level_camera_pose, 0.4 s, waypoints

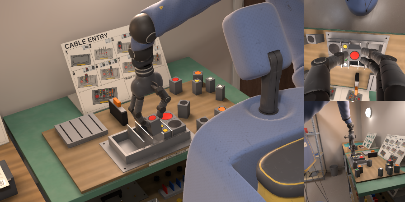R -61 942 1416, 7 100 4, -87 8 -49, 33, tips 0 -28 176, 15 28 178, -15 28 178. Camera 1972, -3 53 85, 100 7 0
R485735604507600504413508451033t500500500i500500500m500500500

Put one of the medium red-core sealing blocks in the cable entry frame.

R484737604506600504412507452018t500523491i500481494m500482494
